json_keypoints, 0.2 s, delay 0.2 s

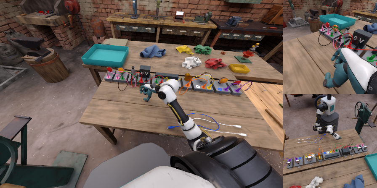R 458 -208 872, 0 53 -85, 100 0 1, 28, tips 16 17 107, 16 76 107, 6 43 75, -10 40 66, -21 39 59. Base. Camera 99 -36 1390, 57 -27 -77, -39 -92 3
{"arm": {"points": [457.3, -272.4, 973.8, 434.0, -208.4, 872.1, 481.6, -208.4, 872.4], "thumb": [16.2, 17.2, 106.7], "index": [16.1, 76.2, 107.4], "middle": [6.5, 43.4, 74.6], "ring": [-10.0, 39.8, 65.7], "little": [-21.4, 39.3, 59.4]}, "base": [0.0, 0.0, 0.000]}

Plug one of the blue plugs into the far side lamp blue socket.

{"arm": {"points": [461.3, -271.3, 971.9, 437.5, -207.5, 870.3, 485.2, -207.4, 870.4], "thumb": [16.2, 16.4, 106.0], "index": [15.8, 76.7, 107.4], "middle": [6.5, 43.4, 74.7], "little": [-21.2, 38.6, 58.9]}, "base": [-13.9, -2.9, -0.020]}
